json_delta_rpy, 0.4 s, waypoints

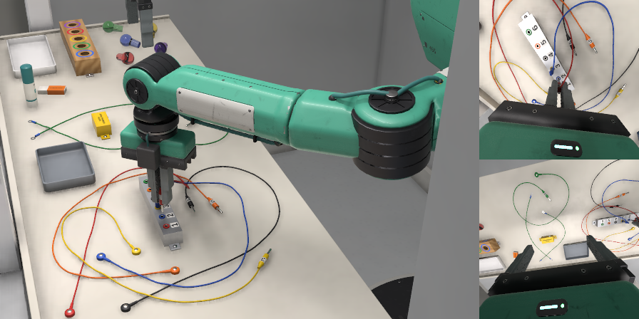R 663 -252 1102, 0 0 -100, 0 100 0, 110. L 709 47 930, 0 0 -100, -77 64 0, 8. Camera 923 1033 1634, -28 -80 -54, -94 34 0

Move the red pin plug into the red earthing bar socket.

{"right": {"position": {"x": -0.2, "y": 1.1, "z": 0.7}, "rotation": {"roll": -0.1, "pitch": 0.0, "yaw": 0.0}}, "left": {"position": {"x": -0.3, "y": 23.6, "z": -3.2}, "rotation": {"roll": 0.0, "pitch": 0.0, "yaw": -0.7}, "grip": 0.00}}
